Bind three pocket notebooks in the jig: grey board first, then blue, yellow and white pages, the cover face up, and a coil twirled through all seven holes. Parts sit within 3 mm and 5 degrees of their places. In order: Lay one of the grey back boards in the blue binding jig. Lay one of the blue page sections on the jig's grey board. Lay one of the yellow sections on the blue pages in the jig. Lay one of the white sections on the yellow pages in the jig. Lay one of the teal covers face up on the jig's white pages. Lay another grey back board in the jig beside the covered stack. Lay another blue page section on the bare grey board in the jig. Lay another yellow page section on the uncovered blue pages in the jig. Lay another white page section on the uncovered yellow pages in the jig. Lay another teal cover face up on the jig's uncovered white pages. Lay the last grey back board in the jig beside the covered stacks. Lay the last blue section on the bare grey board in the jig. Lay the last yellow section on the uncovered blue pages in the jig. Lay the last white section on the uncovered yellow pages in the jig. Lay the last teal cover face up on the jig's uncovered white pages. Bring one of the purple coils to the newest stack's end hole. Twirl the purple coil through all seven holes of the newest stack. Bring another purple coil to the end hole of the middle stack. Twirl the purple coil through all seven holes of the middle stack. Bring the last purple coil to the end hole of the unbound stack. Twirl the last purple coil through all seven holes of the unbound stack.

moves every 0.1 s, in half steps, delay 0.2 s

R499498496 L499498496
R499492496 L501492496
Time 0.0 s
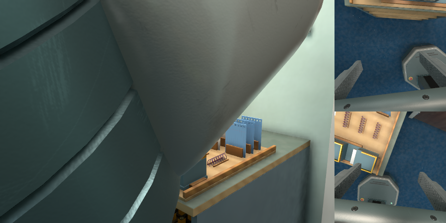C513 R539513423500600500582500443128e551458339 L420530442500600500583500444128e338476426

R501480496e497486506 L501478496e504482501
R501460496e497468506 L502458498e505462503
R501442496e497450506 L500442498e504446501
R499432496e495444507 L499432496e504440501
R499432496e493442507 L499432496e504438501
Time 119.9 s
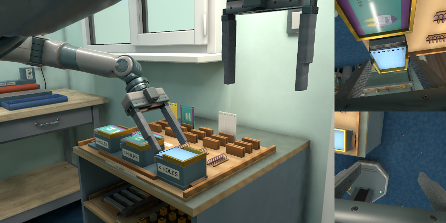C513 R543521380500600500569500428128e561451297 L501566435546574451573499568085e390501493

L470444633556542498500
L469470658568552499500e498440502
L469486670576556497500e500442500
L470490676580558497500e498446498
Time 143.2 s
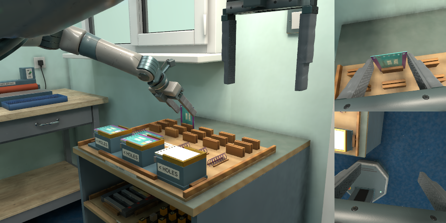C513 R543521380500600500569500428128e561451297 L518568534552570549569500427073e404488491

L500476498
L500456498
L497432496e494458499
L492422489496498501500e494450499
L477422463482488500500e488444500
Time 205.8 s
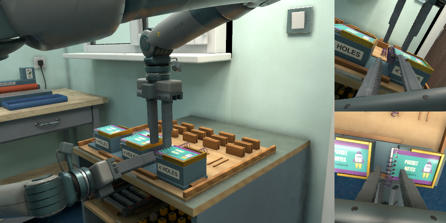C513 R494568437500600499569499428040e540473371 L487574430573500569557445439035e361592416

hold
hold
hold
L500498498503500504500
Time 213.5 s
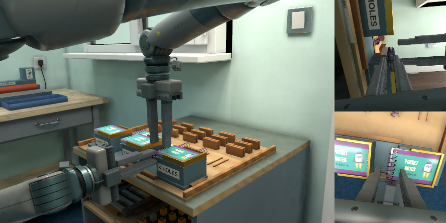C513 R494568437500600500568500427040e540473371 L490573430573501569496400506015e361595402

L500500498521500517500
L498500500543500536500e504494528
L496502503571500563500
L497504505592500584500e509488561
L497506505607500598500
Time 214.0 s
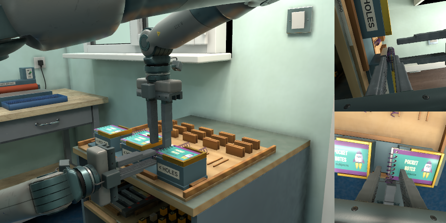C513 R494568437500600500568500427040e540473371 L489573430573500569507401492015e361594405

L495504507611500604500e514486573
L493502507614500607500
L493500507614500607500e516482572
L493498507614500607500e520480568
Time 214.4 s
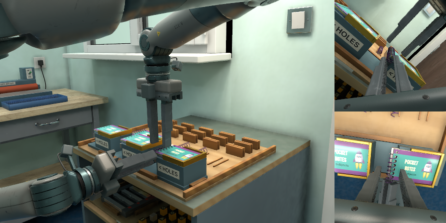C513 R494568437500600500568500427040e540473371 L489574431573499569553437443015e362592415

L495496509614500607500e522478568
L495494507616500607500e523478563
L497492506616500607500
L497490505616500607500e528478559
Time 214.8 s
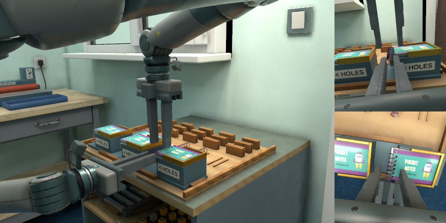C513 R494568437500600500568500427040e540473371 L488574433573500569567518428015e365589426

L499488504614500607500e532476558
L500486502614500607500e536476558
L500486500614500607500e540476555
L502486498616500607500e541476551
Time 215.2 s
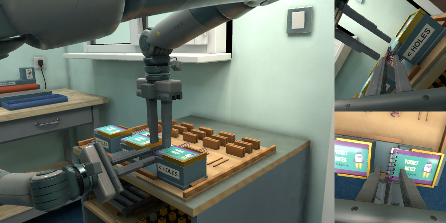C513 R494568437500600500568500427040e540472371 L487572434573500569534587463015e370585435

L504486497616500605500e545474548
L507488495616502605500e549474546
L509490493614500607500e552474543
L509492491614500607500e554472541
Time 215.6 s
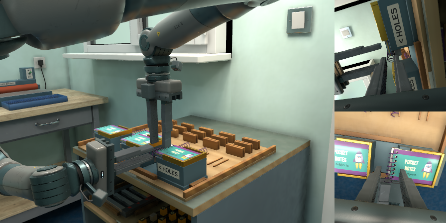C513 R494568437500600500568500427040e540473371 L488571434572500569477594524015e376581443

L509494491609500602500e554472537
L505496493579500574500
L501498496541500537500
L494498499486500486500
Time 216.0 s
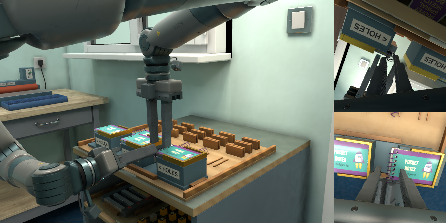C513 R494568437500600500568500427040e540473371 L489570433572500569436538567015e384577448

L488500498442500445500e467516482
L481502497410500418500e453522470
L481504497398500405500e449524465
L486506498393500402500e450524462
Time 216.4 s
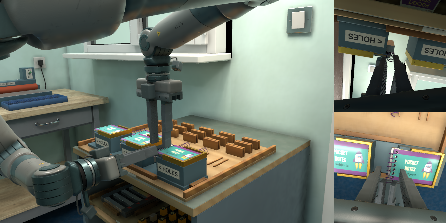C513 R494568437500600500568500427040e540473371 L488570433572500569439547564015e381579446

L490506499393500400500e454524460
L496504499393500400500e460522459
L498500498393498400500
L498498498393498400500e468520458
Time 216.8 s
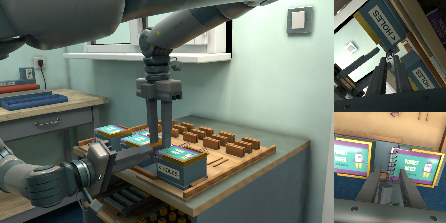C513 R494568437500600500568500427040e540473371 L486571433573501569480596520015e373583440

L498498500391500400500
L496500503391500398500e466516462
L494502503391500400500
L492504503393500400500e466514458
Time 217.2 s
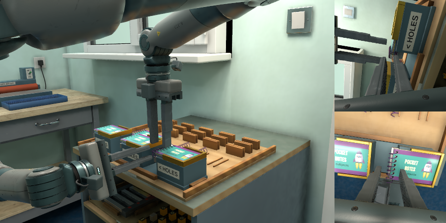C513 R494568437500600500568500427040e540473371 L486571433573501569534586463015e368586433

L492506503393500400500e466512458
L493508505393498400500e468512458
L494512503393500400500e469512454
L496516501391500400500e471514450
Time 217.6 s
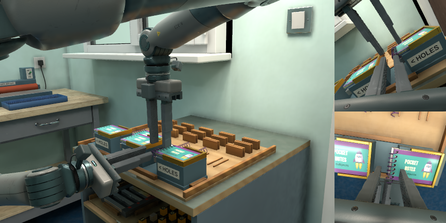C513 R494568437500600500568500427040e540473371 L485572434573500568566523429015e362588426

L498518500398500405500e475512451
L498512498426500430500e483508464
L498506498458500459500
hold
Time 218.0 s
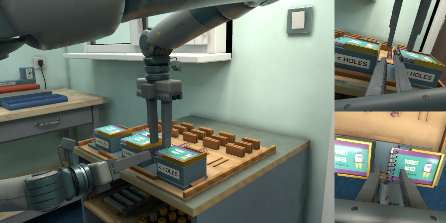C513 R494568437500600500568500427040e540473371 L485575435573500568558447438015e358590418

hold
hold
hold
R500504498500498502500 L505498503503498504500
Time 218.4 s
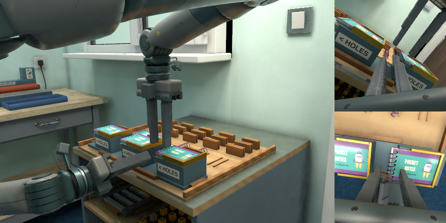C513 R494568437500600500568500427040e540473371 L485575435573500568551433446015e357590417

R500512498 L509498509507498507500
R500516498 L511496509
R502516498 L508494503509500509500
R500512498 L504490499530500528500
R499508496 L500484500556500553500e517492536
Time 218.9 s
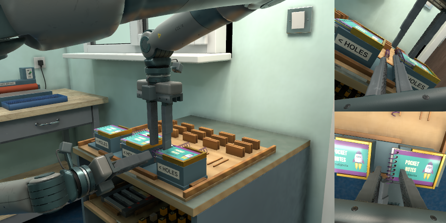C513 R494570437499600500569501428040e540474371 L486575436572500569553436444015e359590418

L498480500577500572500e523488549
R499502496 L498478502588500581500e526484555
L500478500590500584500e529484552
R500500498 L504478497593500586500e531484548
